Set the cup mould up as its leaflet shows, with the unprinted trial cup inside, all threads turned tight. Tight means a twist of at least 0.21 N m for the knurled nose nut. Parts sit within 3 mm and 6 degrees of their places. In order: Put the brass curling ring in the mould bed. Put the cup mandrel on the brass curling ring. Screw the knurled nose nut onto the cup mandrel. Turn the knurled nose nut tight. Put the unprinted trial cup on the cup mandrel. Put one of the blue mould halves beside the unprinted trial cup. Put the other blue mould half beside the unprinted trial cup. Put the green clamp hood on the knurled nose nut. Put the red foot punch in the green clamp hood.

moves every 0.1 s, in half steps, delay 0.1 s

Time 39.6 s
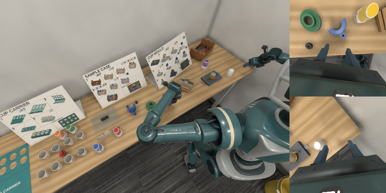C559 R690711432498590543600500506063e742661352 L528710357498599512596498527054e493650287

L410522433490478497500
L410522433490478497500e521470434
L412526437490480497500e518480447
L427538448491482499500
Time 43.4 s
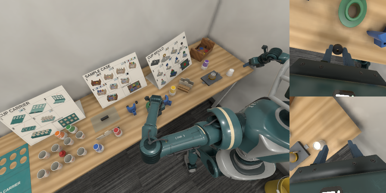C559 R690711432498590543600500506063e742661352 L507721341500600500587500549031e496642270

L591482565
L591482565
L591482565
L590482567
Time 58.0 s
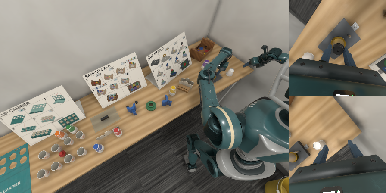C559 R690711432498590543600500506063e742661352 L628720426500600499411501546041e579660369

hold
L497500500500492500500
L497500500502456501500
L500500500502416501500e502512501
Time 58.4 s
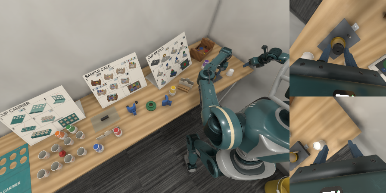C559 R690711432498590543600500506063e742661352 L628720426500600499409501541042e579660369

L500500500500396500500
L500502500500392500500
L499500502500390500500
L500500500500390500500
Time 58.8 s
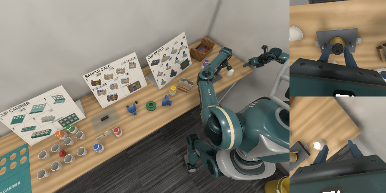C559 R690711432498590543600500506063e742661352 L627720426500600500405500468042e579662369

L500500500499392502500
L500500500499392502500
L501500498500392500500
L500500500500392500500
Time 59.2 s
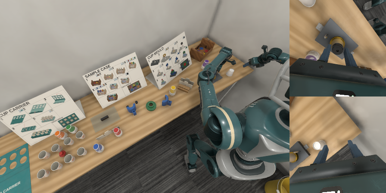C559 R690711432498590543600500506063e742661352 L628720426500600499456499410042e579662369

L500500500500390500500
L500500500500392500500
L500500500500392503500
L500500500499392502500
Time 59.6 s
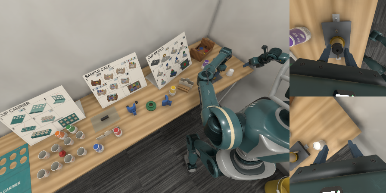C559 R690711432498590543600500506063e742661352 L628720426500600500524499403042e579663369

L502500501500392500500
L499500502502392501500
L500500500502392501500
L500500500500392500500
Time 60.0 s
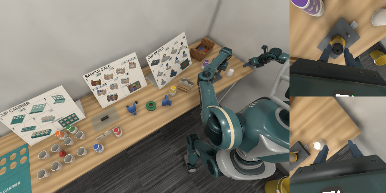C559 R690711432498590543600500506063e742661352 L628720426500600500591500458042e579663368

L500500500500392500500
L500500500500392500500
L501500498500392500500
L500500500499392502500
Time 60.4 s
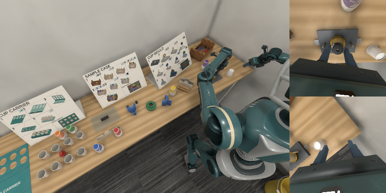C559 R690711432498590543600500506063e742661352 L628720426500600500597500526042e579664368

L500500500499392502500
L500500500500390500500
L500500500500392500500
L500500500500392500500
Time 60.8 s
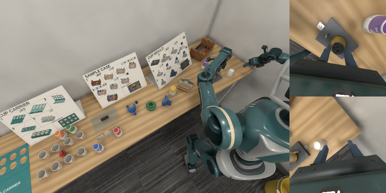C559 R690711432498590543600500506063e742661352 L628720426500600500540500591042e579664368

L500500500499392502500
L498500499499398502500
L500500500500436500500
L500500500500476500500
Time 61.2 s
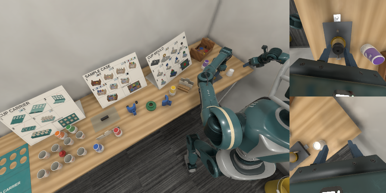C559 R690711432498590543600500506063e742661352 L628720426500600499469501595042e580665368

L500500500500496500500
L500500500500500500460
L500500500500500500460
L500500500500500500461
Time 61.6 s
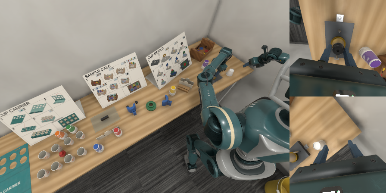C559 R690711432498590543600500506063e742661352 L628720426500600500464500593035e579665368

hold
hold
hold
L501500498500544500500
L501500498500588500500
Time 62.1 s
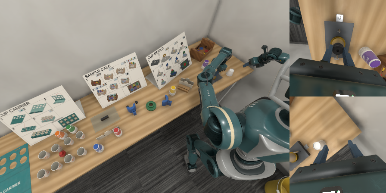C559 R690711432498590543600500506063e742661353 L627720426500600500464500593032e579665368

L501500498500608500500
L501500498500610500500
L501500498498610499500
L501500498498610499500
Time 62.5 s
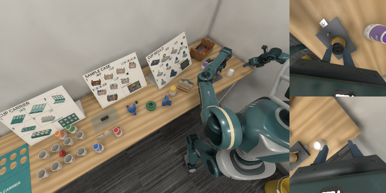C559 R690711432498590543600500506063e742661353 L627720426500600500542500591032e579664368

L501500498500610500500
L501500498500610500500
L501500498498610499500
L501500498498610499500
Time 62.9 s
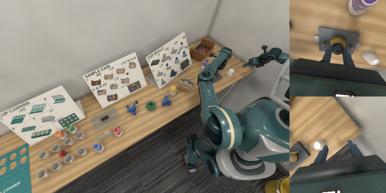C559 R690711432498590543600500506063e742661352 L628720426500600500594500534032e579663368

L501500498498610499500
L501500498500610497500
L501500498500610497500
L501500498498608499500
